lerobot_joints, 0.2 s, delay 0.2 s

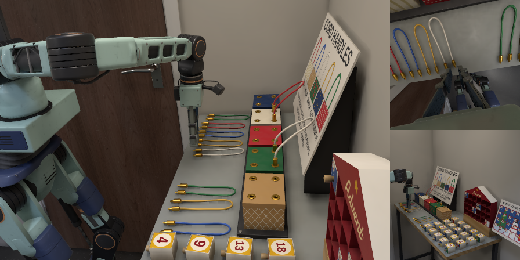R joints 36 81 80 104 100 -80 60, 488 115 70, -7 -1 -100, 9 -100 0, 21. Torso joints 414. Base. Camera 725 -816 584, -22 86 -45, 98 19 -11
{"j1.pos": 36.2, "j2.pos": 81.0, "j3.pos": 79.7, "j4.pos": 103.9, "j5.pos": 99.8, "j6.pos": -79.9, "j7.pos": 60.2, "grip.pos": 15, "t1.pos": 414.0, "forward.pos": 0.0, "left.pos": 0.0, "turn_left.pos": 0.0}

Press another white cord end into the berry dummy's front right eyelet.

{"j1.pos": 35.4, "j2.pos": 82.5, "j3.pos": 78.3, "j4.pos": 101.6, "j5.pos": 98.7, "j6.pos": -78.8, "j7.pos": 56.8, "grip.pos": 15, "t1.pos": 414.0, "forward.pos": 0.0, "left.pos": 0.1, "turn_left.pos": 0.0}
